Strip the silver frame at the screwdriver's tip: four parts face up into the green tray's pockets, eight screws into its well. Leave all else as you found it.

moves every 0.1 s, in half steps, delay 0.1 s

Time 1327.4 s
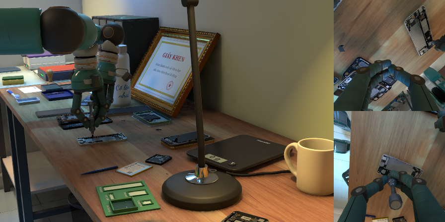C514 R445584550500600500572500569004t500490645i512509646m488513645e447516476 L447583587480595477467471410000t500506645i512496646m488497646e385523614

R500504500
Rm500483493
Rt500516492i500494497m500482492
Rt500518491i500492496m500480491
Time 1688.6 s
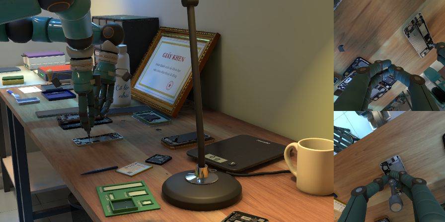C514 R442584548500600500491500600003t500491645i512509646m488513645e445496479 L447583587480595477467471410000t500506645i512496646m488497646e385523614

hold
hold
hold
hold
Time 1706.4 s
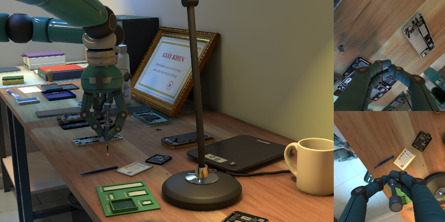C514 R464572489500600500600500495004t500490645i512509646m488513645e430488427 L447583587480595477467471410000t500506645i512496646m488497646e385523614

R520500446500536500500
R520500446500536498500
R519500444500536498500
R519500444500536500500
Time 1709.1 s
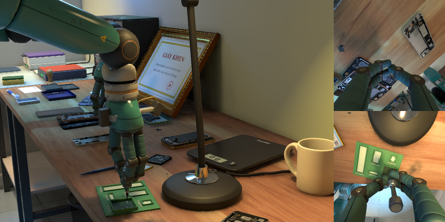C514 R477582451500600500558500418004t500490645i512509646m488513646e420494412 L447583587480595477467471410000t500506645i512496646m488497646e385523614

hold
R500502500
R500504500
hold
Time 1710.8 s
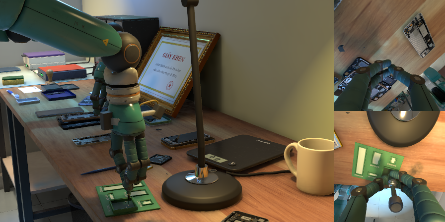C514 R478583451500600500558500418004t500490645i512509646m488513645e421494413 L447583587480595477467471410000t500506645i512496646m488497646e385523614

R502494500
R500492500
R498490498
R493488495
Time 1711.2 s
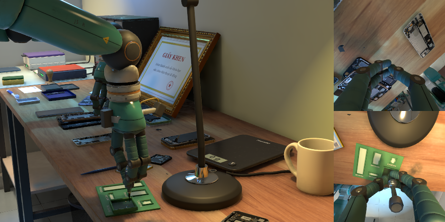C514 R478582451500600500558500418004t500490645i512509646m488513646e421494413 L447583587480595477467471410000t500506645i512496646m488497646e385523614

R486484490
R480480487500500502500
R477484484
R475494482
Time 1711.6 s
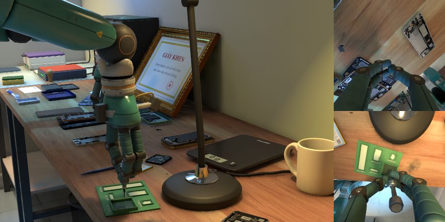C514 R476579450500600500558500418004t500490645i512509646m488513646e418494410 L447583587480595477467471410000t500506645i512496646m488497646e385523614

R482500487
hold
hold
R500500500
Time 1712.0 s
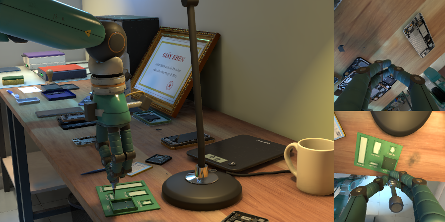C514 R472578447500600500558500418004t500490645i512509646m488513646e414495407 L447583587480595477467471410000t500506645i512496646m488497646e385523614

hold
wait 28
R496484513 L489500498
R489472532 L481498493
R482478562 L479498495
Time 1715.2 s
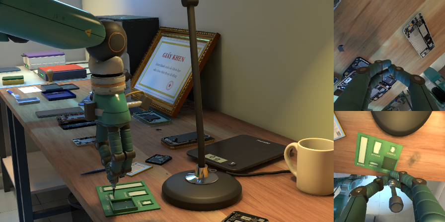C514 R471576449500600500558500418004t500491645i512509646m488513646e414494407 L445583586480595477467472410000t500506645i512496646m488497646e384523616

R475492585 L483498495
R472500600 L489500498
R470500602e540482544
R470500600e543482550
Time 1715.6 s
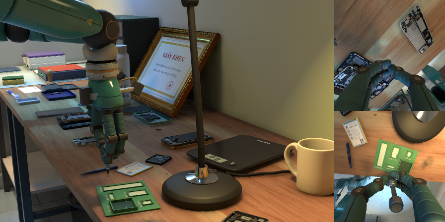C514 R467574464500600499558500418004t500490645i512509646m488513646e419493412 L443583586480595477467472410000t500506645i512496646m488497646e382523619

R472498600e541482552
R470500600
R470500600
R470498600
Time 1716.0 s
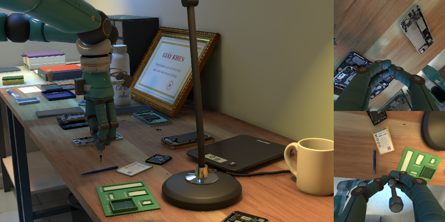C514 R459574488500600499558500418004t500491645i512509646m488513646e431489427 L442583586480595477467471410000t500506645i512496646m488497646e382523619

R470500600
R470500600e534484584
R470500600
R470498600
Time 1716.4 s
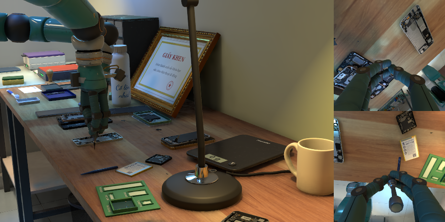C514 R453575507499600499558500418004t500491645i512509646m488513646e437487440 L442583586480595477467471410000t500506645i512496646m488497646e382523619

R470500598
R470500600e515494593
R470500600e510496596
R473498596e503496591
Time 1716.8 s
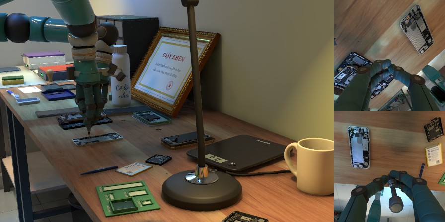C514 R447575528499600499558500418004t500491645i512509646m488513646e442486461 L442583586480595477467471410000t500506645i512496646m488497646e382523619

R473502583e499504583
R480512564
R486528541
R495536519
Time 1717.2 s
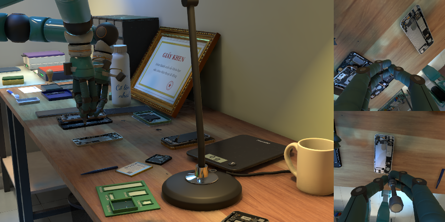C514 R441576546499600499558500418004t500491645i512509646m488513646e442487478 L442583586480595477467471410000t500506645i512496646m488497646e382523619

R501532506
R502520500
hold
hold
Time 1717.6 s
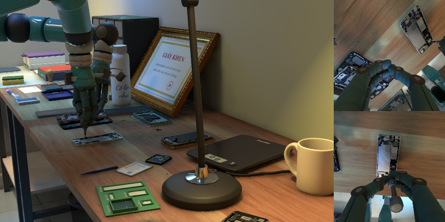C514 R441582549499600499558500418004t500491645i512509646m488513646e443490482 L442583586480595477467471410000t500506645i512496646m488497646e382523619

hold
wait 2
R498500498e507518491
Re514538484
R500502498i500495498m500482492e515550481 Le500498500
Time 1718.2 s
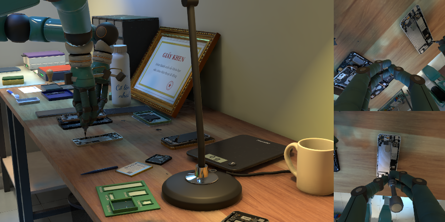C514 R441582549499600500558500418004t500491645i512509646m488513646e444494480 L442583586480595477467471410000t500506645i512496646m488497646e382523619

Re513550480
Re512556484
Re510558484
R498502498e507554491
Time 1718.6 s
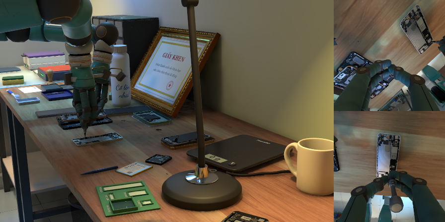C514 R441582549500600500558500418004t500490645i512509646m488513646e447506476 L442583586480595477467471410000t500506645i512496646m488497646e382523619

Re505554491
Re503546493
hold
hold
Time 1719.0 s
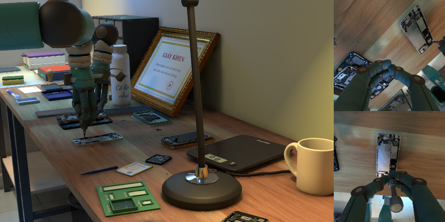C514 R441582548500600500558500418004t500491645i512509646m488513646e448514475 L442583586480595477467471410000t500506645i512496646m488497646e382523619

hold
hold
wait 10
R504498501
R506494501
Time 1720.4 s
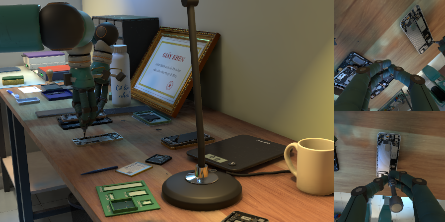C514 R441582549500600500558500418004t500490645i512509646m488513646e448514475 L442583586480595477467471410000t500506645i512496646m488497646e382523619

hold
hold
hold
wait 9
R500506500
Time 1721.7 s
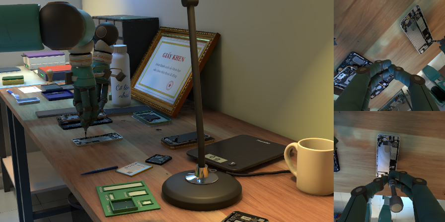C514 R442581549500600500558500418004t500491645i512509646m488513646e448514475 L442583586480595477467471410000t500506645i512496646m488497646e382523619

R500512500
R500514498
R500510500
R500508500
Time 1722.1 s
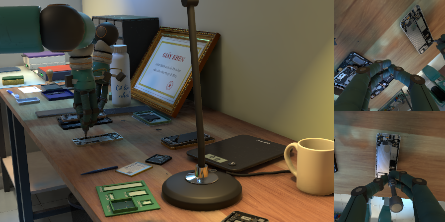C514 R442584549500600500558500418004t500491645i512509646m488513646e448515475 L442583586480595477467471410000t500506645i512496646m488497646e382523619

R500506500
R500504500
R500506500t500516492i500493497m500480490
Rt500518491i500491497m500478490
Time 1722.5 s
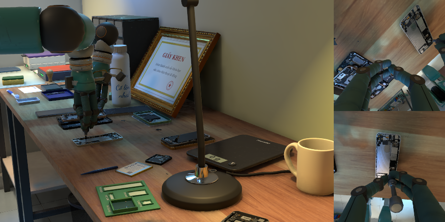C514 R442584549500600500558500418003t500491645i512509646m488513645e448516475 L442583586480595477467471410000t500506645i512496646m488497646e382523619

Rt500520489i500490496m500477489
hold
hold
hold
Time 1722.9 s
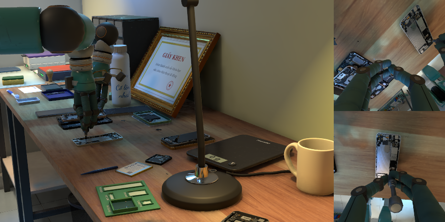C514 R442584549500600500558500418003t500491645i512509646m488513645e448516475 L442583586480595477467471410000t500506645i512496646m488497646e382523619

hold
hold
hold
hold
hold
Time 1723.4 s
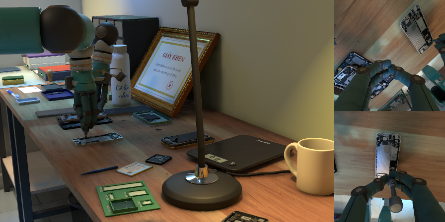C514 R442584549500600500558500418003t500491645i512509646m488513645e448516475 L442583586480595477467471410000t500506645i512496646m488497646e382523619

hold
hold
hold
R500504500500470500500
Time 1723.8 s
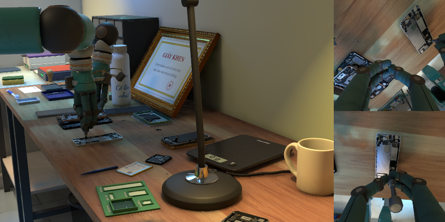C514 R442584549500600500558500418003t500491645i512509646m488513645e448516475 L442583586480595477467471410000t500506645i512496646m488497646e382523619

R498504500500438500500
R496504501498416500500
R496504499498402500500e500498500
R496504499500396500500
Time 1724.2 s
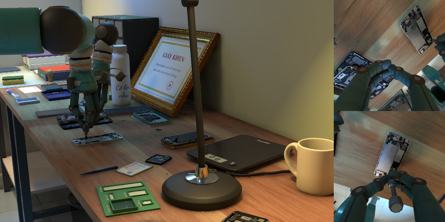C514 R441584549500600500588500453003t500491645i512509646m488513645e448516475 L442583586480595477467471410000t500506645i512496646m488497646e382523619

R498504498500396500500
R497504496500396502500e500498498
R497504496498396502500
R497504496500394500500
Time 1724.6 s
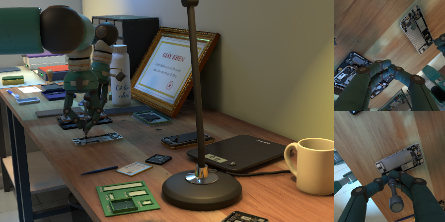C514 R440584548500600500596500527003t500491645i512509646m488513645e447515475 L442583586480595477467471410000t500506645i512496646m488497646e382523619

R499504496500402500500
R499504496500438500500
R500504498500476500500
hold
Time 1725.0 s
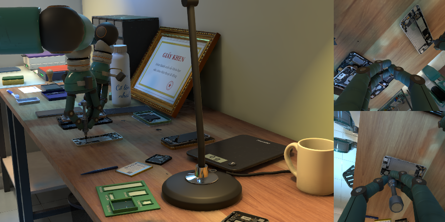C514 R440584548500600500568500573003t500491645i512509646m488513645e448516474 L442583586480595477467471410000t500506645i512496646m488497646e382523619

hold
hold
hold
hold
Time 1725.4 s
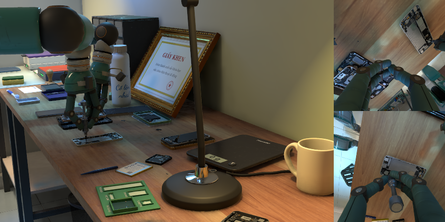C514 R440584548500600500566500575003t500491645i512509646m488513645e448516474 L442583586480595477467471410000t500506645i512496646m488497646e382523619

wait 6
R500500500
R500496500
hold
Rt500515493i500495498m500481492
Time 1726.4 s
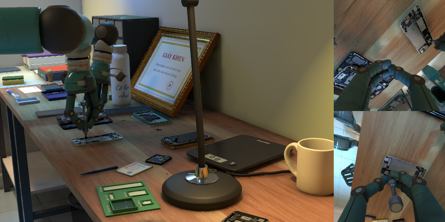C514 R440584548500600500566500575003t500491645i512509646m488513645e448516474 L442583586480595477467471410000t500506645i512496646m488497646e382523619

R500500500t500514494m500482492
R500502500
R500504500i500495498
R500504500
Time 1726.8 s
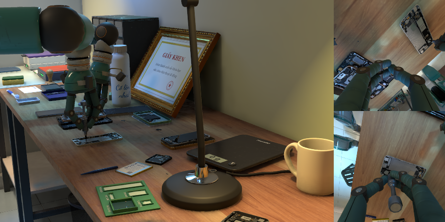C514 R440584548500600500567500575004t500490645i512509646m488513645e448516474 L442583586480595477467471410000t500506645i512496646m488497646e382523619

hold
Rt500517492i500493498m500480491
Rt500519490i500492497m500479490
Rt500521489i500490496m500477489
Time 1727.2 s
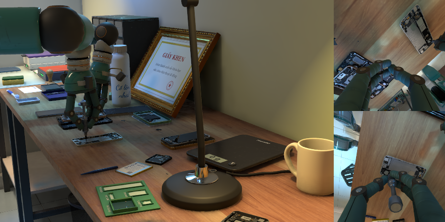C514 R440584548500600500567500575004t500490645i512509646m488513645e448516474 L442583586480595477467471410000t500506645i512496646m488497646e382523619

hold
Rt500520489
hold
hold
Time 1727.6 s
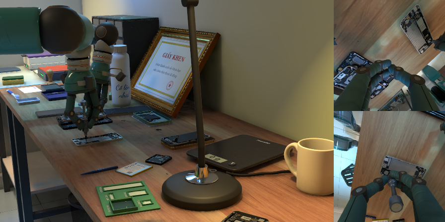C514 R440584548500600500567500575003t500491645i512509646m488513645e448516474 L442583586480595477467471410000t500506645i512496646m488497646e382523619

hold
hold
hold
Rt500518491i500492496m500479490
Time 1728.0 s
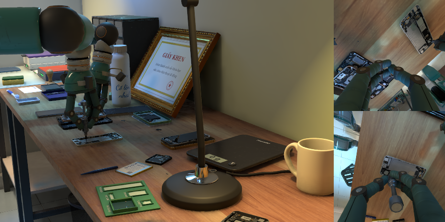C514 R440584548500600500567500575003t500491645i512509646m488513645e448516474 L442583586480595477467471410000t500506645i512496646m488497646e382523619

Rt500519490i500491496m500478489
Rt500520489i500490495m500477489
hold
R500500500i500490496
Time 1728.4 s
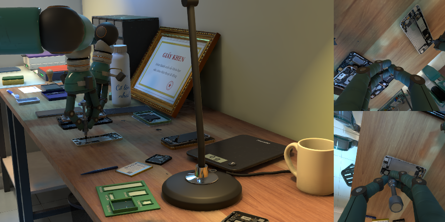C514 R440584548500600500567500575003t500491645i512509646m488513645e448516474 L442583586480595477467471410000t500506645i512496646m488497646e382523619

R500496500
Rt500518491i500492497m500478490
Rt500514493i500495498m500482492
R500500500
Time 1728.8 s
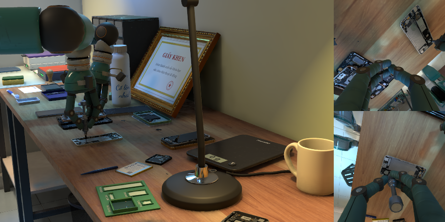C514 R440584548500600500567500575004t500490645i512509646m488513645e448516474 L442583586480595477467471410000t500506645i512496646m488497646e382523619

R500502500
R500504500e500494502
R500504500
hold
Rt500515493i500494498m500481492
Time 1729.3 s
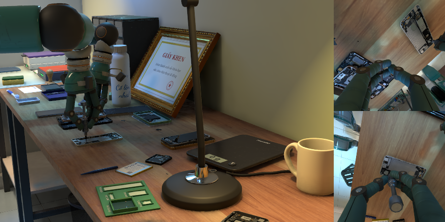C514 R440584548500600500567500575004t500490645i512509646m488513645e448515474 L442583586480595477467471410000t500506645i512496646m488497646e382523619

R500504500t500514493i500495498m500482492
hold
Rt500516492i500493497m500480491
Rt500518490i500491496m500479490
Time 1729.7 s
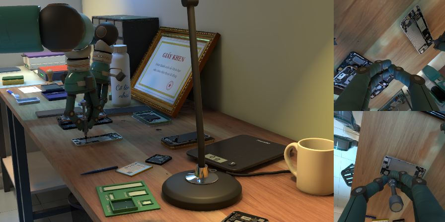C514 R440584548500600500567500575004t500490645i512509646m488513645e448515474 L442583586480595477467471410000t500506645i512496646m488497646e382523619

Rt500519490i500490496m500478490
Rt500520489m500477489
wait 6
R500498500
R500494500
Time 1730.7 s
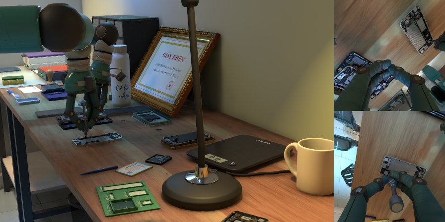C514 R440584548500600500567500575003t500491645i512509646m488513645e448515474 L442583586480595477467471410000t500506645i512496646m488497646e382523619

R500494500t500518491i500492496m500479490
Rt500514494i500495498m500482492
R498498500
hold
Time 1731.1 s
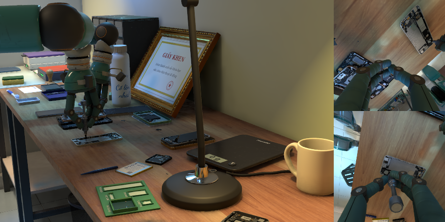C514 R440583548500600500567500575004t500490645i512509646m488513645e448515474 L442583586480595477467471410000t500506645i512496646m488497646e382523619

R500502500
R500504500
R500504500
R500504500
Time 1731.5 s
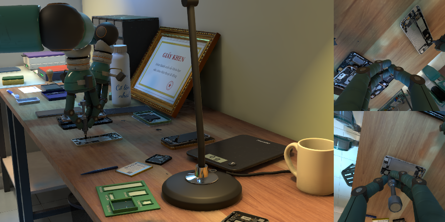C514 R440584548500600500567500575004t500490645i512509646m488513645e448515474 L442583586480595477467471410000t500506645i512496646m488497646e382523619

R500504500
R500504500
hold
Rt500516493i500494498
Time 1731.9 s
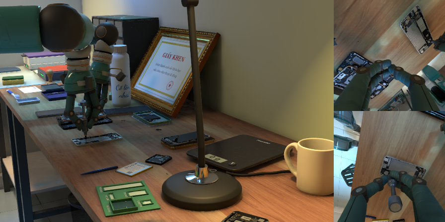C514 R440584548500600500567500575004t500490645i512509646m488513645e448515474 L442583586480595477467471410000t500506645i512496646m488497646e382523619

Rt500518491i500492497m500480491
Rt500520490i500490496m500478490
Rt500521488m500477489
hold
Rt500520489
hold
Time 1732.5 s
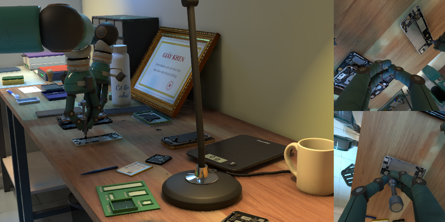C514 R440584548500600500567500575003t500491645i512509646m488513645e448515474 L442583586480595477467471410000t500506645i512496646m488497646e382523619

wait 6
R500500500
R500496498
Rt500518490i500492496m500479490
Rt500514493i500495498m500482492
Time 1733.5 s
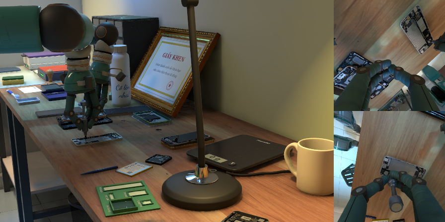C514 R440584548500600500567500575003t500491645i512509646m488513645e448515474 L442583586480595477467471410000t500506645i512496646m488497646e382523619

R498502500
hold
R500504500
R500504500
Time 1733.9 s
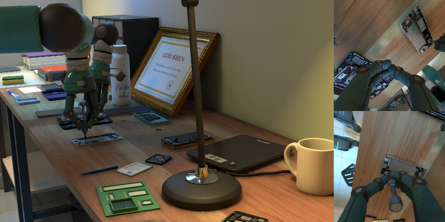C514 R440584548500600500567500575004t500490645i512509646m488513645e448515474 L442583586480595477467471410000t500506645i512496646m488497646e382523619

R500504500
Rt500516492i500493497m500481491
Rt500518490i500491496m500479490
Rt500520489i500489495m500477489
